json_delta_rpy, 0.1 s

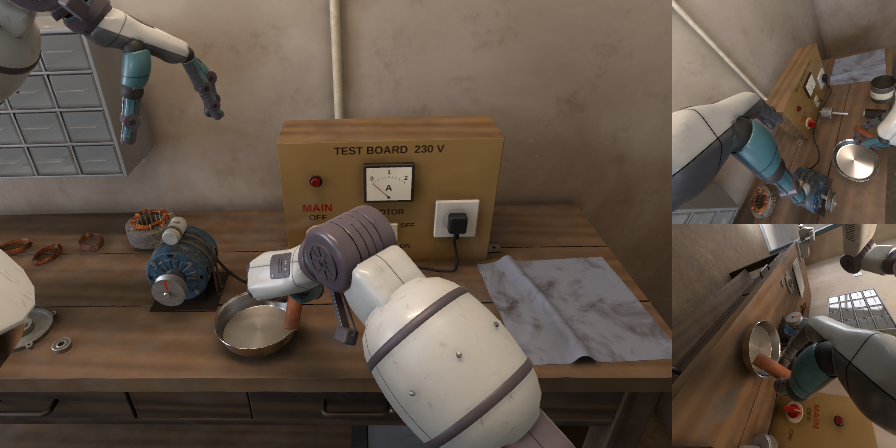R 600 210 920, 51 39 -76, -61 79 -1, 19, tips 22 37 153, 29 76 154, 6 76 154. L 549 407 1178, 0 0 -100, -100 0 0, 119, tips 21 14 152, 30 -130 154, 6 -130 154. Camera 247 -300 1433, 56 63 -53, 73 -68 -4

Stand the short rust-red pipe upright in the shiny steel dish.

{"right": {"position": {"x": -4.3, "y": 5.8, "z": 2.0}, "rotation": {"roll": 2.1, "pitch": -3.1, "yaw": -0.5}, "grip": 0.04}}
